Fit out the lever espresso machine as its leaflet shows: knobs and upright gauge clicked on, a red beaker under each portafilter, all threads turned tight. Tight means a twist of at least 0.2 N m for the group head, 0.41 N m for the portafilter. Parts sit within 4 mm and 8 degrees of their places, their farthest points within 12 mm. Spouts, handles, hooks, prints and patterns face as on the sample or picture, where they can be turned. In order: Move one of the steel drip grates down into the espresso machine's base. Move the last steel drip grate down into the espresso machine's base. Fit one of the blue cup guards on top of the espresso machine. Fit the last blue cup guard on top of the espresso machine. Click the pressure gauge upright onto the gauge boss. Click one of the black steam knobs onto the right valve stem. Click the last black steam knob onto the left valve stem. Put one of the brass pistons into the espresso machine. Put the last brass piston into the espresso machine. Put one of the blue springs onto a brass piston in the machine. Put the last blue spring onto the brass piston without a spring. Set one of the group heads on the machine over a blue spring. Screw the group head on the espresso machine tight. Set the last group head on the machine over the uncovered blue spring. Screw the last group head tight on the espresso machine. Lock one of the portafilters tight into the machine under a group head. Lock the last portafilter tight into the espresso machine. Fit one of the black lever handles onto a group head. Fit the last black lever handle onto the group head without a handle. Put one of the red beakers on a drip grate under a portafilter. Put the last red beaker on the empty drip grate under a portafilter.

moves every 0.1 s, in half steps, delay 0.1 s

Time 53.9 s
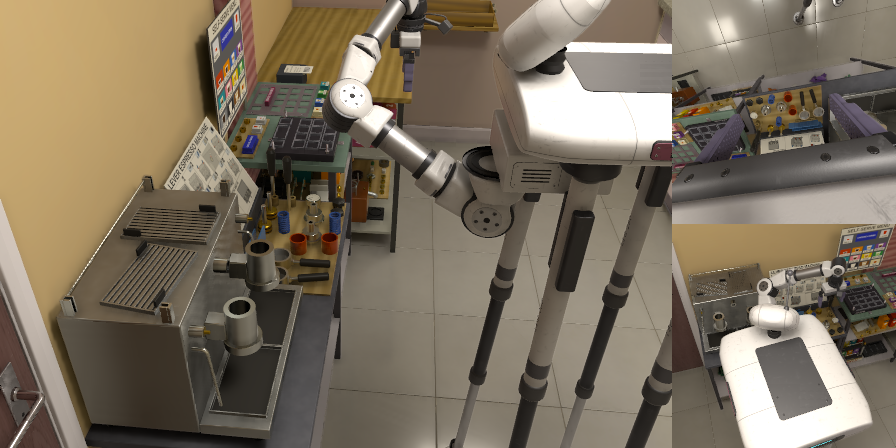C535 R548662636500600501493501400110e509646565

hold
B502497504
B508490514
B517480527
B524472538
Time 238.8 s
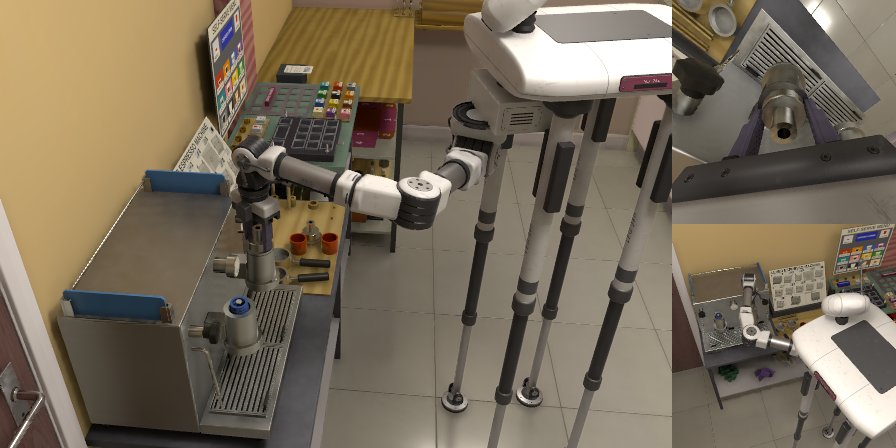C535 R458729558499600500569500428052e543683529

hold
hold
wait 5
R500496502502550500500
R500496502502598500500
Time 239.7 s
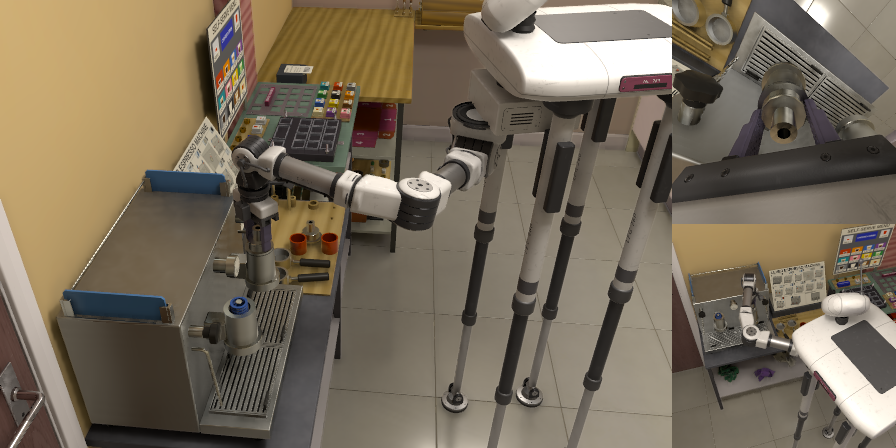C535 R458729558499600500565500424052e543683529

R500496502502620500500
R502496502502614500511
R502496500502572500500
R502496500502528500500
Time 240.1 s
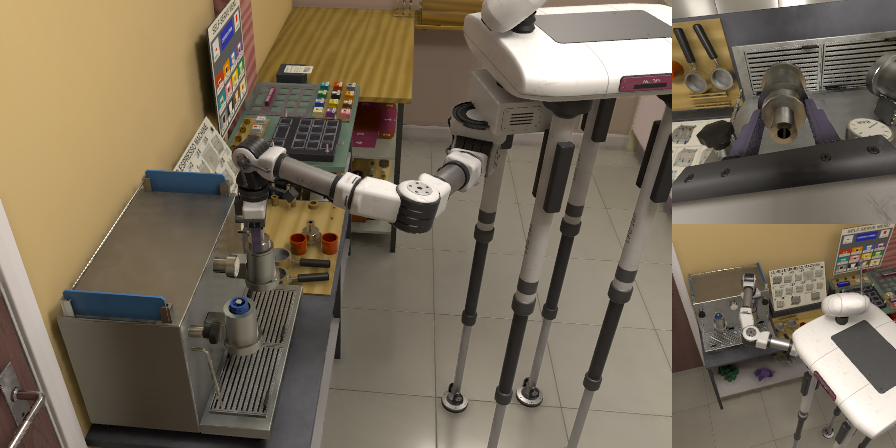C535 R458729558499600500493500400052e543685529

hold
R500502500500490500500
R498502500500448500500
R500500500500404498500e496500502
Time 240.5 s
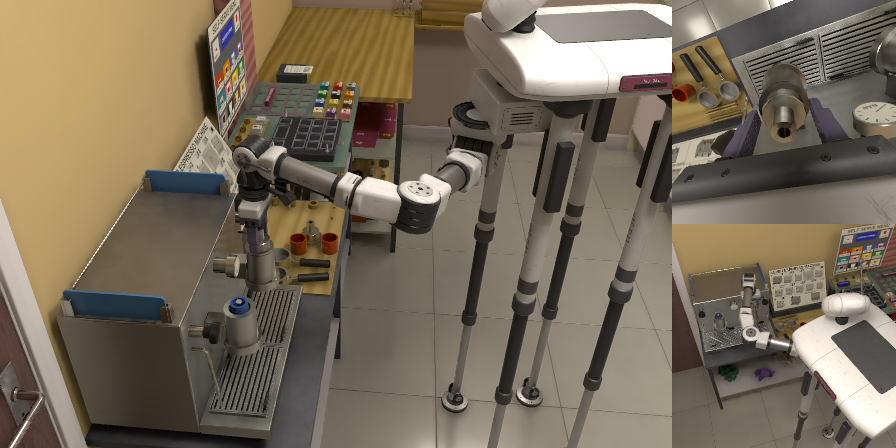C535 R458728559499600501483500401063e543685529

R500500500500382498500
R500500500500380500500
R500500500500378500500
R500500500500378500500
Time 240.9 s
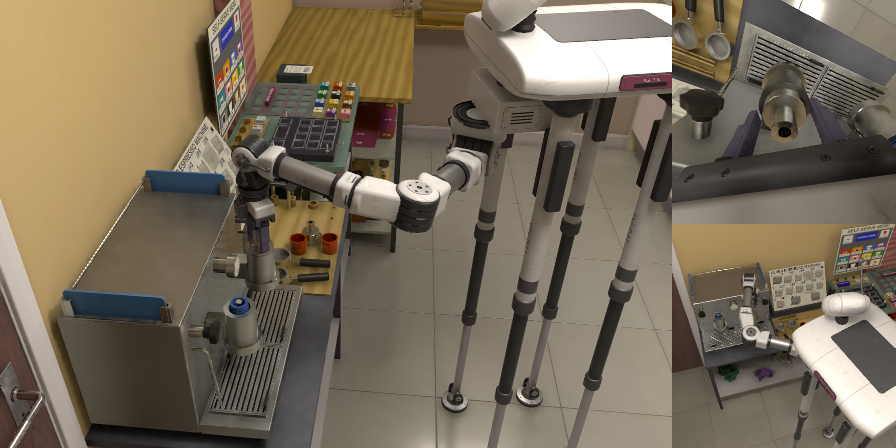C535 R458728559499600500557501418063e543684529

R500500500500378500500
R500500500502378500500
R500500500502378500500
R500500500500378500500
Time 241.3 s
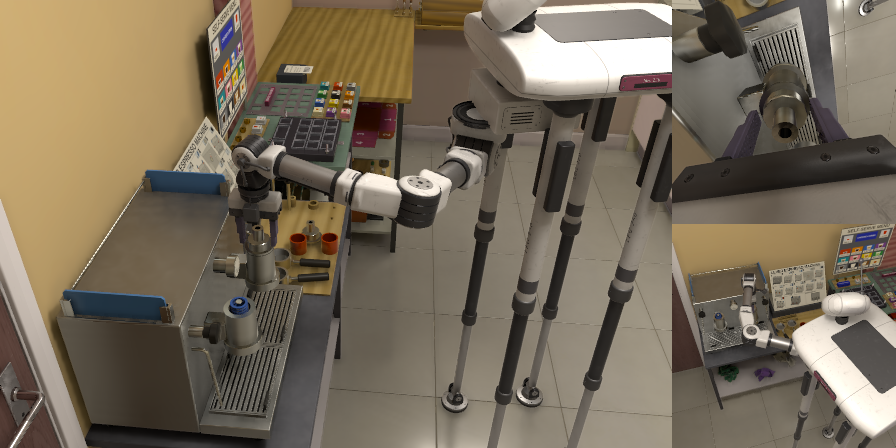C535 R458728559499600500600501493063e543682529

R500500500500378500500
R500500500500378500500
R500500498500376500500
R500500500500376500500
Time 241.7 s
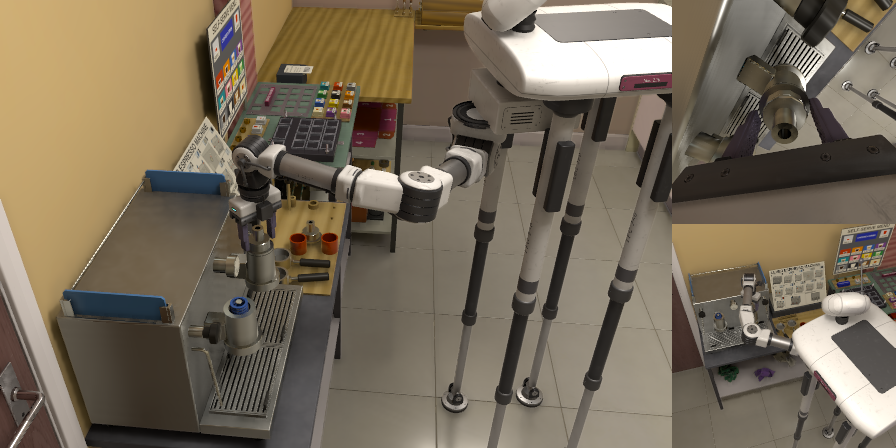C535 R458728559499600500568500574063e544679529

R500500500500378500500
R500500500502378500500
R500500500502378500500
R500498500500378500500e502484504
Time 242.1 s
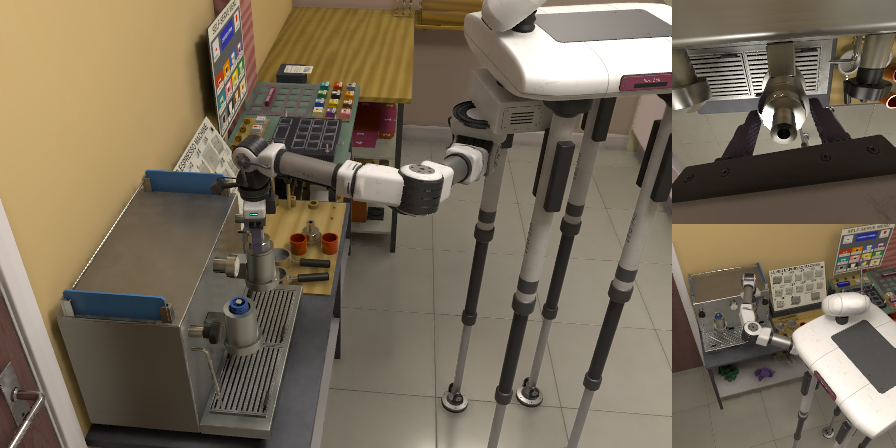C535 R458728559499600500484499599063e544675530

R500498500500378500500
R500500500500378500500
R500500500500378498500
R500500500500378500500
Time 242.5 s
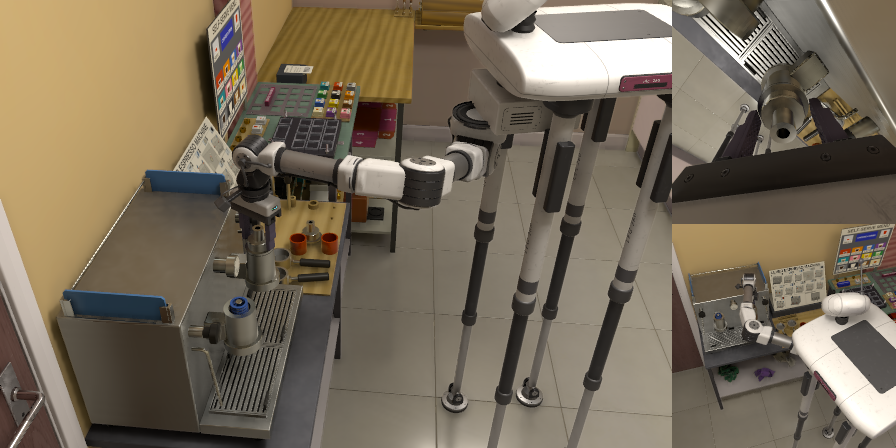C535 R458728558499600500413499549063e545671531

R500500500500378500500
R500500500502378500500
R500498500502378500500
R500500500500386500460e501480508
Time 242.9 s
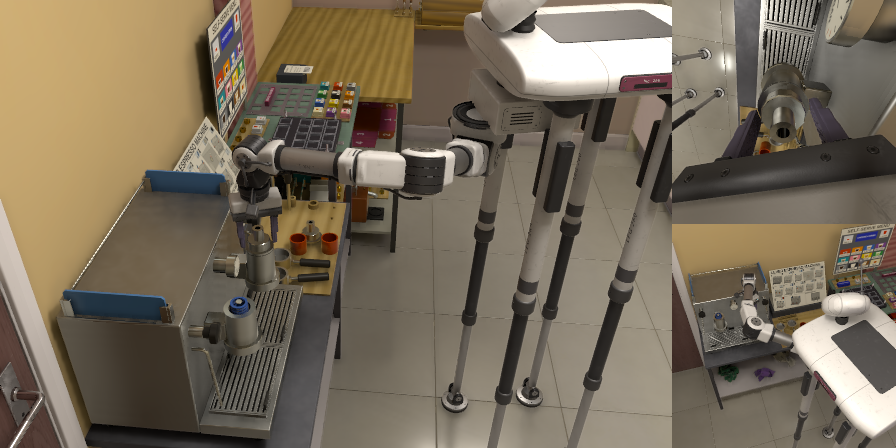C535 R458728558499600501407499463063e545666532

R500500500500428500460
R500500502500472500460
hold
R500500500500500500460
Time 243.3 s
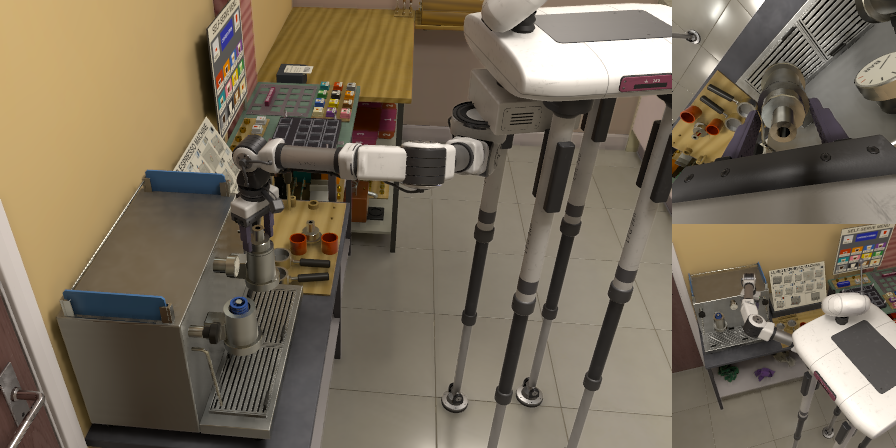C535 R458728558499600500440499420057e546663534

R500500500500502500490
R500500500500508500490
R500500500500548500490
R500500500500590500500
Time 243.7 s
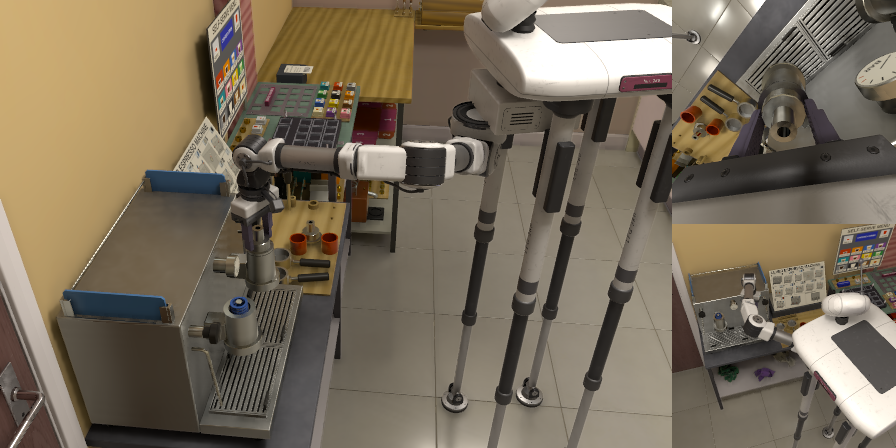C535 R458728559499600500439500421052e546663534

R500500498500610500500
R500500498500614500500
R498500498500614500500
R498500498500614500500
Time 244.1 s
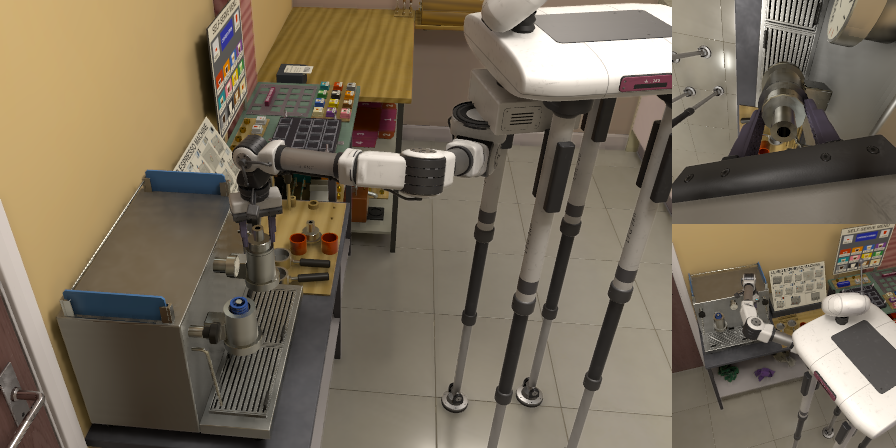C535 R458728559499600501402499482052e545667532

R498500498500614502500
R498500498500614502500
R498500498500614502500
R496500498500616502500
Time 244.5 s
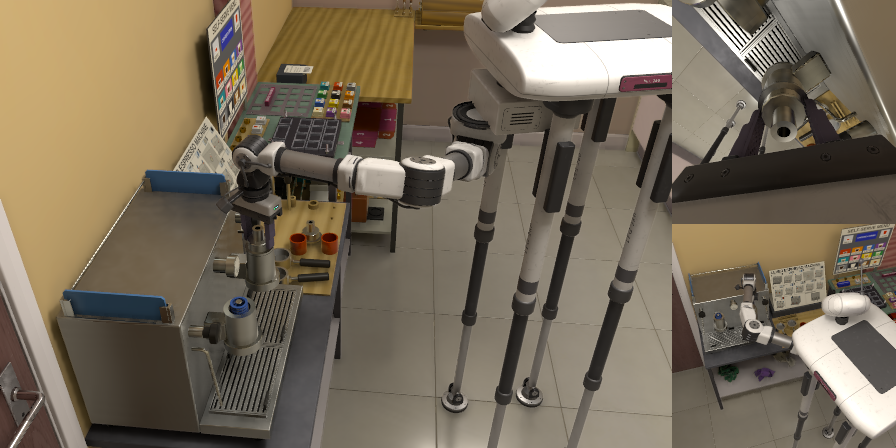C535 R458728559500600501421499561052e545672530

R496500500500616502500
R496500500500614502500
R496500500500614502500
R496500500500614502500
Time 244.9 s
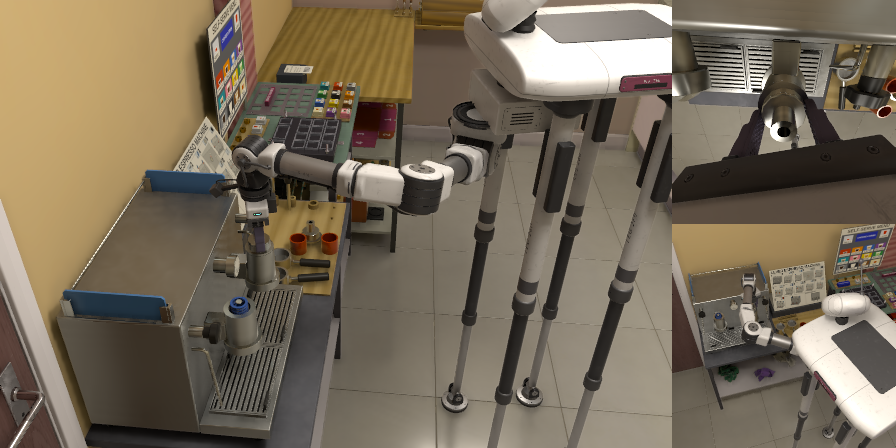C535 R458728558500600500493500600052e544675530

R496500500500614502500
R496498500502612502500
R496498502502598502500
R496498502502576502500
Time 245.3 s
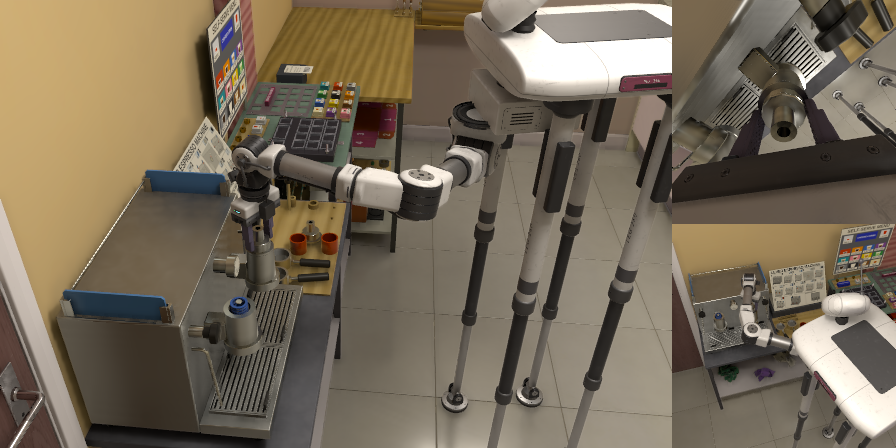C535 R458728558500600500569500572052e544678529

R498498502502544502500
hold
hold
hold
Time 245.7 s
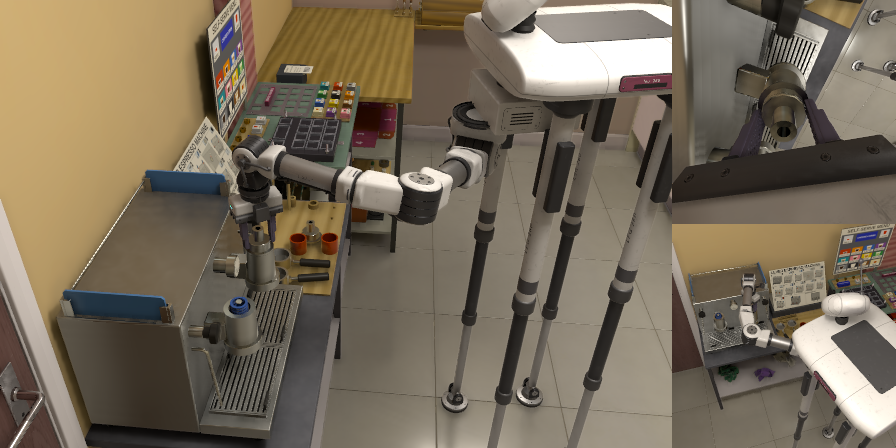C535 R458728558499600500590500543052e544680529

R498498502500546502500
R498498502500594502500
R498498502500612502500
R498498502500606502500
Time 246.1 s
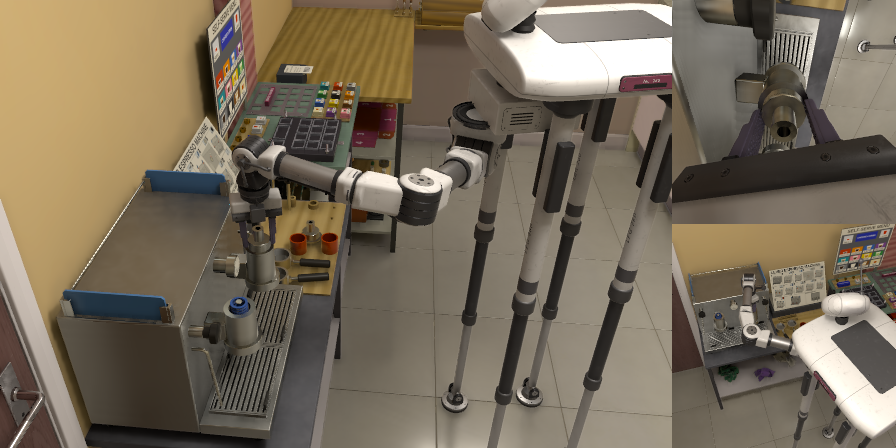C535 R458729558499600500599501511052e544681529

R498498502500568502500
hold
R500498502500506502500
hold
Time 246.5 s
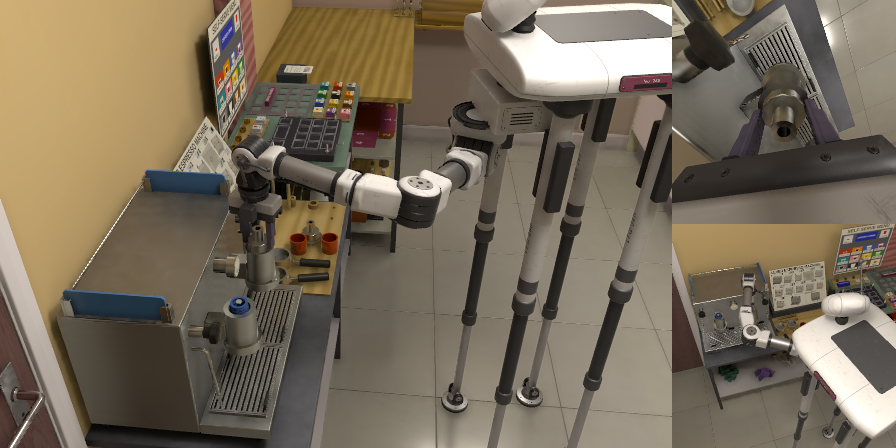C535 R458729558499600500593501462052e543682529

hold
R500498502500546500500
R500498502500594502500
R500498502500620502500
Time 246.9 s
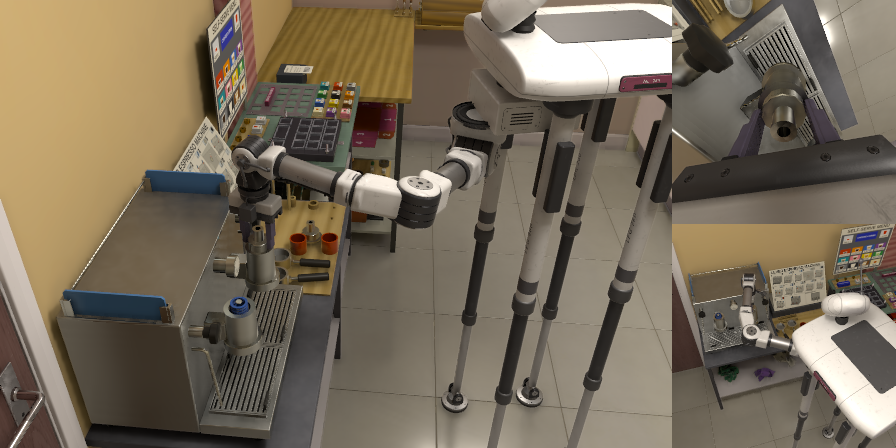C535 R458729558499600500588501453053e543682529

R500498502500616500500
R500500500500576500500
R500500500500538500500
R500500500
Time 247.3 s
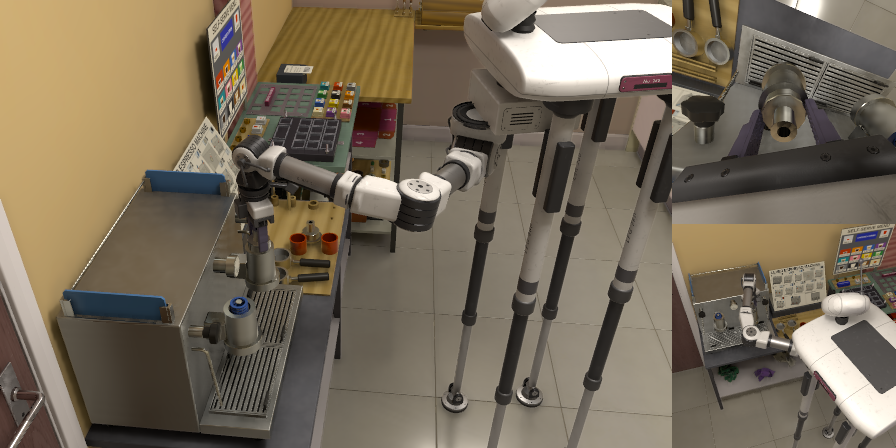C535 R458728558499600500538501408053e543684529

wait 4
R500502500
hold
hold
R500500498500504500500
R500500498500502500513
R500500498500500500500
hold
hold
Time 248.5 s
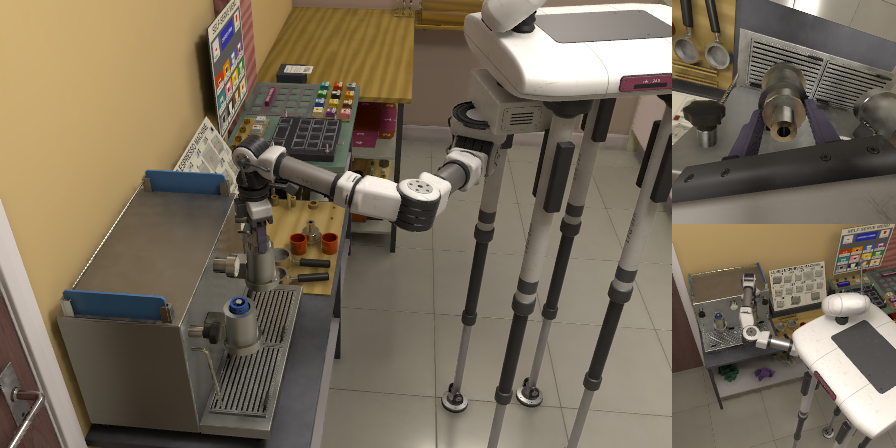C535 R458728558499600500536500407052e543684529

hold
hold
R500496500
R500476500e498496502
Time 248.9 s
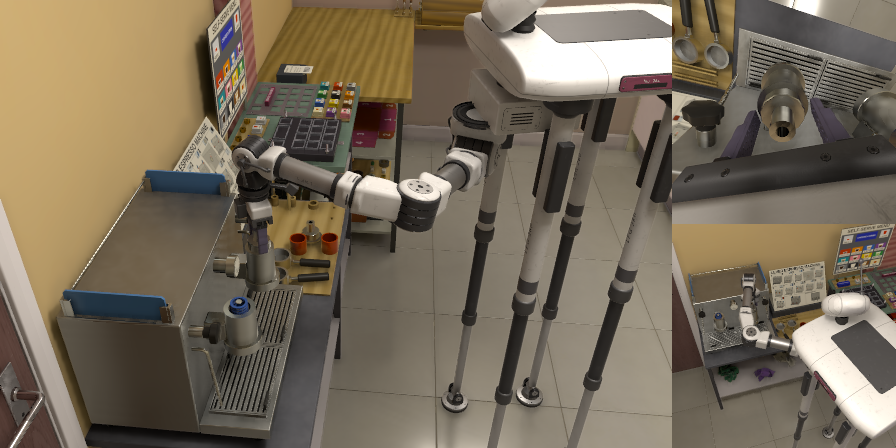C535 R458728558499600500535500406065e543684529

R500454502500500500478e500482504
R502444502e499460508
R502444506500496500500e503446510
R502452524500486500500e501452512
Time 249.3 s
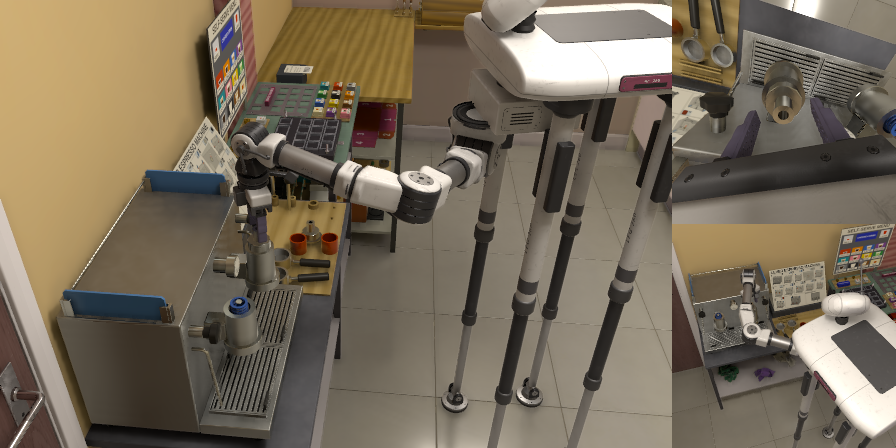C535 R458719558499600500536500407062e543680530

R505462548500472500500
R510480571500458500500
R515494583500450500500
R520510587500446500500
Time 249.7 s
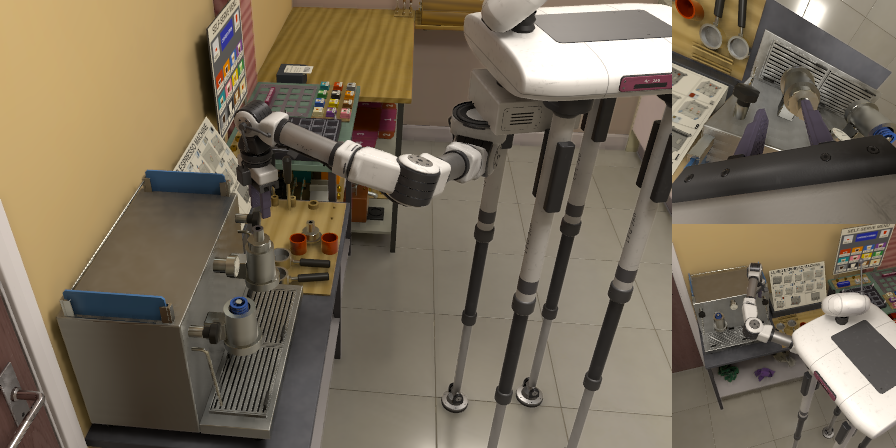C535 R460713570499600500557501418043e542671532

R526522588502444500500
R529534584502442500500
R529542580500442500500e484510507
R529550580500444500500e479516509
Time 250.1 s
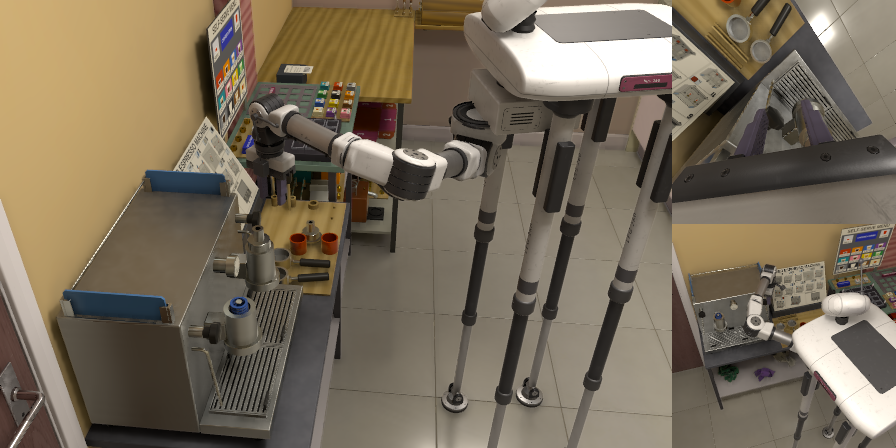C535 R466718588499600500585501447043e540669535

R529554580502444500500
R527556580502444500500
R525558580500442500500
R523560580500442500500
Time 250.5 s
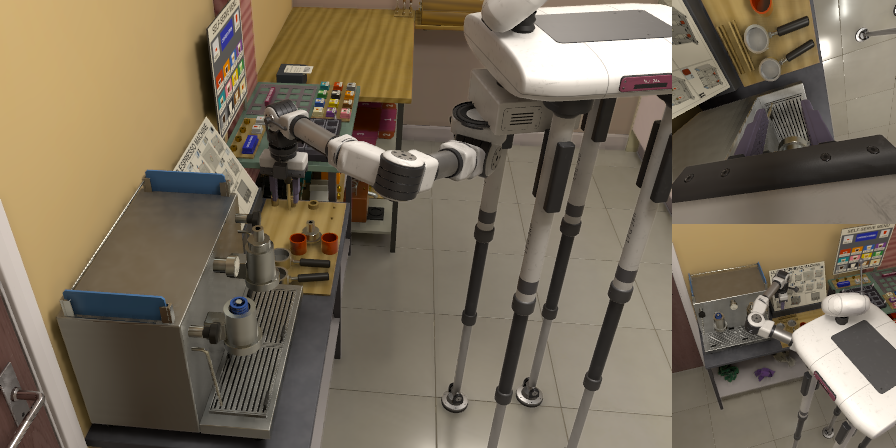C535 R472730605499600500599501486043e535671537

R521562579502444500500
R521562579502444500500
R519564581500444500500
R517564581500442500500
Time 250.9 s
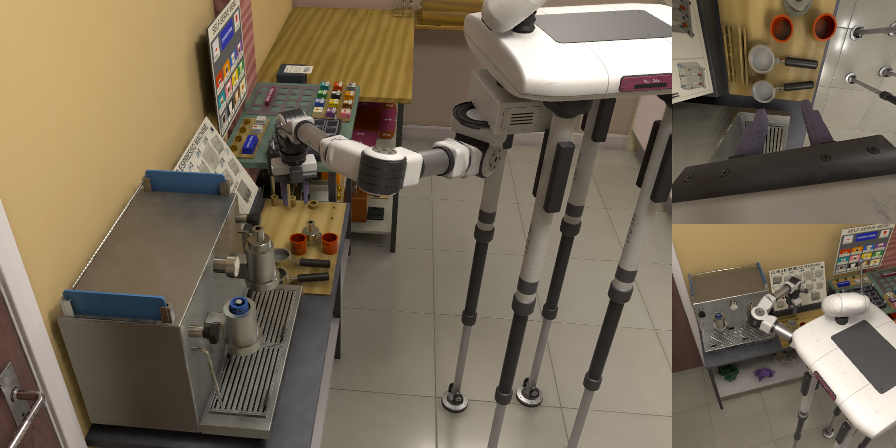C535 R477743622499600500596501527043e526673544

R517566581502442500500
R517566579502444500500
R515566581500444500500
R513568581500444502500
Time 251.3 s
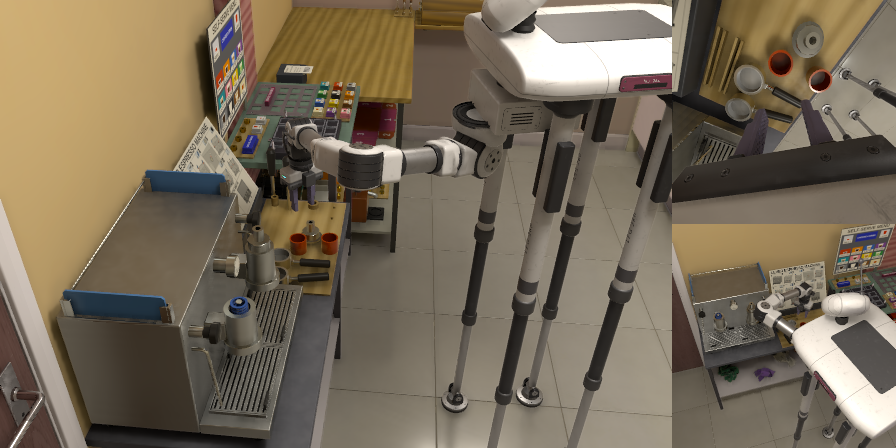C535 R481757639500600500577500564043e516677556

R513570581500444502500
R511568573502448502500
R512564563502454500500
R507554543500470500500
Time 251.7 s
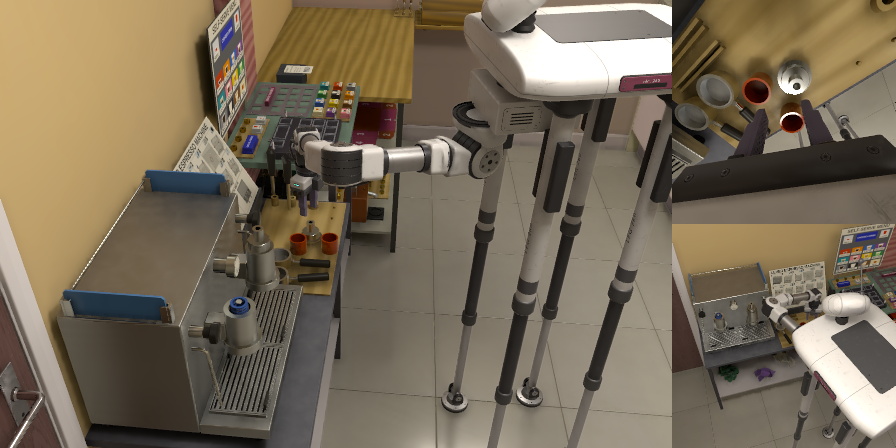C535 R484772655500600500547500588043e506684570

R505540522500484500500
R499520508
hold
hold
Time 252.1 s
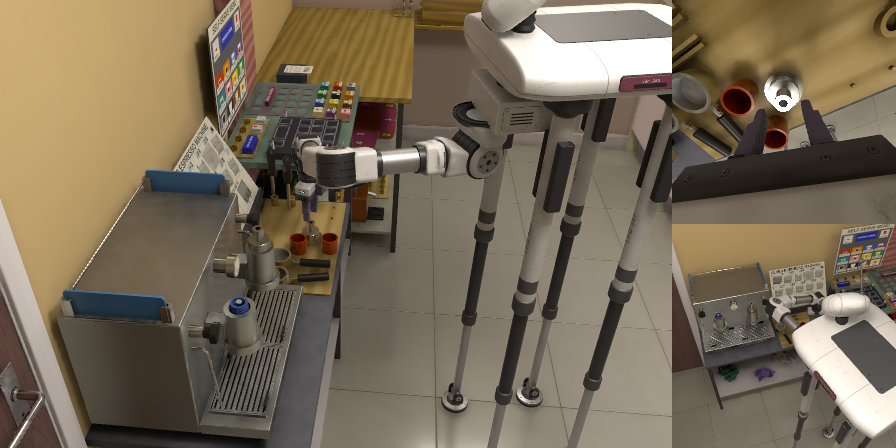C535 R485779660500600500537500593043e503689577

hold
R500516500
R500534500
R500542500
R500542500
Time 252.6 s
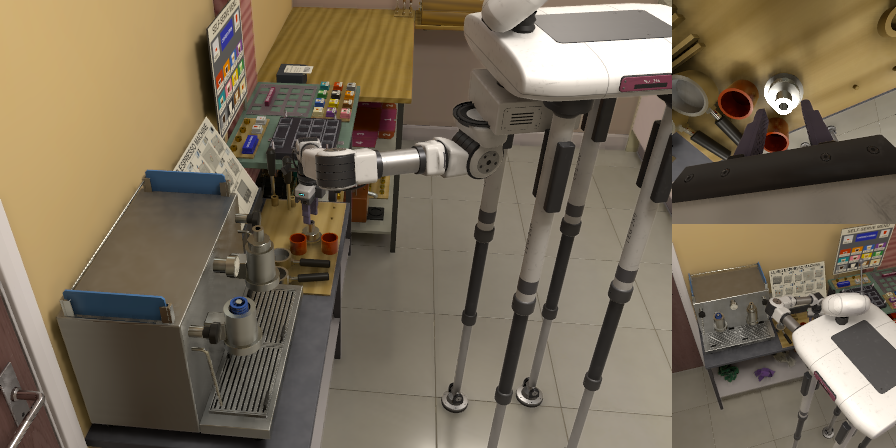C535 R485782660500600500537500593043e503691577

R500536500500500502500
R502530500
R500516500
R500506500
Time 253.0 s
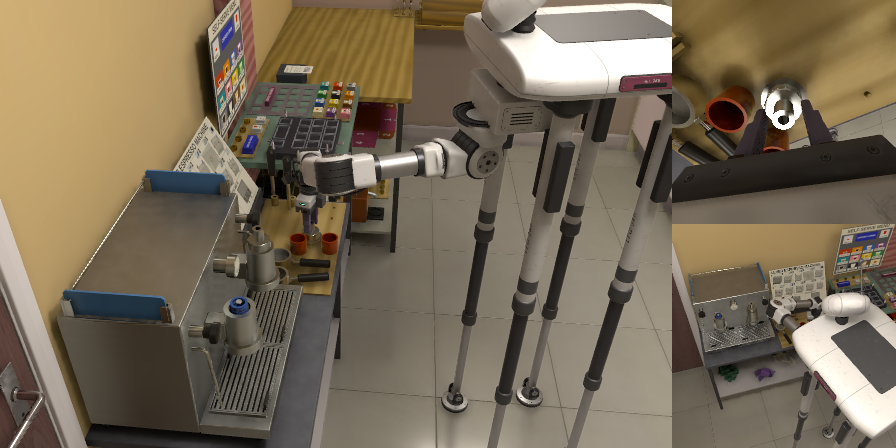C535 R485790660499600500537500593043e503695578

hold
R500500500500500500460
R500498500500500500460
R500498500500500500460
